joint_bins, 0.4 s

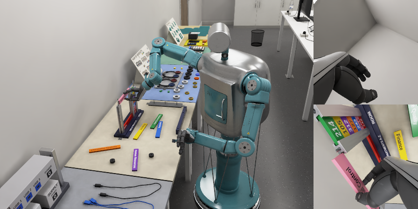R joints -45 115 34 130 29 -69 -71, 530 -401 232, 91 -41 -1, -1 1 -100, 12, tips 14 28 124, 15 64 125, 7 45 63. L joints 35 21 -57 100 94 98 -102, 542 236 221, 70 70 -17, -13 -12 -98, 32, tips 14 -23 125, 21 -70 125, 4 -70 125. Torso joints 264. Base. Camera 1105 1110 1005, -41 -78 -47, -87 49 -6

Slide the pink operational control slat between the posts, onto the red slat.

123 129 127 127 123 129 132 0 128 128 128 128 128 128 128 128 128 128 128 128 128 128 128 128 85 128 128 128 128 128 128 128 128 128 128 128 128 128
